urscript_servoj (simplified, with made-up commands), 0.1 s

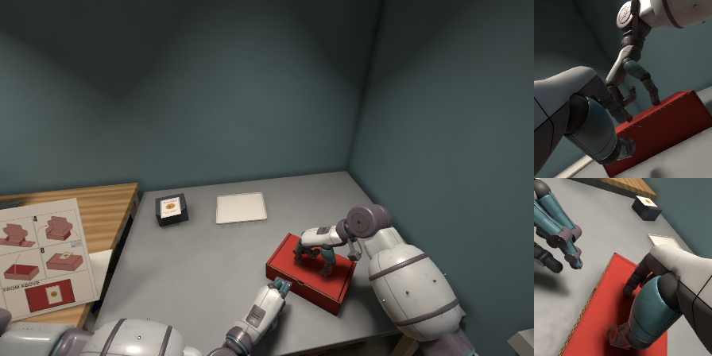R joints 34 22 -22 101 54 -84 -31, 629 -89 98, -7 3 -100, 46 89 -1, 38, tips 21 18 153, 21 98 155, 9 54 93. L joints 55 46 -101 118 -62 -59 112, 530 -7 89, 70 -36 -61, -54 29 -79, 16, tips 21 -33 153, 23 -83 155, 9 -54 93. Torso joints 555. Base. Head 5 34. Camera 135 7 754, 82 7 -56, 9 -100 0
right: servoj([0.5910, 0.3879, -0.3896, 1.7557, 0.9504, -1.4715, -0.5357])
right: rq_move(174)
right: set_thumb([0.021, 0.018, 0.153])
right: set_index([0.021, 0.098, 0.155])
right: set_middle([0.009, 0.054, 0.093])
left: servoj([0.9512, 0.7966, -1.7680, 2.0558, -1.0883, -1.0341, 1.9510])
left: rq_move(221)
left: set_thumb([0.021, -0.033, 0.153])
left: set_index([0.023, -0.083, 0.155])
left: set_middle([0.009, -0.054, 0.093])
set_torso([0.555])
set_base([0.000, 0.000, 0.0000])
set_head([0.0869, 0.5948])

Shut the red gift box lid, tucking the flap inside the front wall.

right: servoj([0.5861, 0.3881, -0.3925, 1.7490, 0.9477, -1.4641, -0.5425])
right: rq_move(175)
right: set_index([0.022, 0.097, 0.154])
left: set_middle([0.009, -0.054, 0.092])
set_base([0.000, 0.000, 0.0001])
